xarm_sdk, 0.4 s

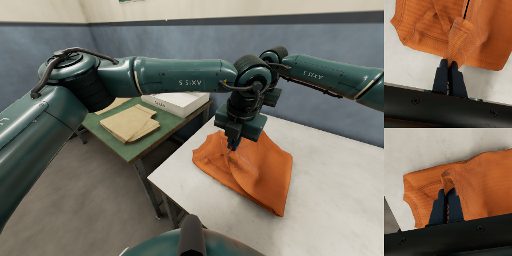R 553 -250 973, 11 -8 -99, -58 -82 0, 4. L 387 -123 974, 12 -8 -99, -59 -81 -1, 4. Base. Head 0 38. Camera 116 0 1251, 79 0 -61, 0 -100 0
right.set_servo_cartesian([552.9, -250.3, 972.5, 179.9, -7.7, -35.4])
right.set_gripper_position(31)
left.set_servo_cartesian([386.6, -123.2, 974.4, -179.5, -8.1, -36.0])
left.set_gripper_position(31)
base.move(0.0, 0.0, 0.0)
head.move(-0.1, 37.9)

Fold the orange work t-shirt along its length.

right.set_servo_cartesian([537.5, -291.9, 973.0, 179.6, -7.7, -38.4])
right.set_gripper_position(0)
left.set_servo_cartesian([377.2, -156.9, 975.0, -179.6, -8.0, -38.8])
left.set_gripper_position(0)
base.move(2.3, 14.0, 2.8)
